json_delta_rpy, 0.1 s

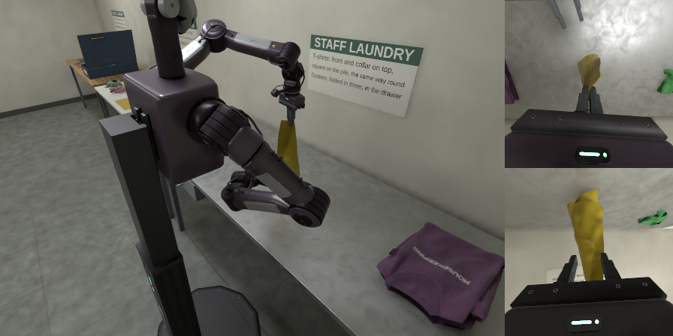R 390 -19 1038, 87 30 -38, -33 94 -2, 44. L 540 29 1206, 0 0 -100, 10 99 0, 2. Base. Camera -244 -774 1693, 49 69 -54, 80 -60 -4

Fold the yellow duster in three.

{"right": {"position": {"x": 1.0, "y": 3.8, "z": -2.2}, "rotation": {"roll": 0.6, "pitch": -1.0, "yaw": -1.4}}, "left": {"position": {"x": 1.3, "y": -1.0, "z": -2.7}, "rotation": {"roll": 0.0, "pitch": 0.0, "yaw": 1.6}, "grip": 0.04}}
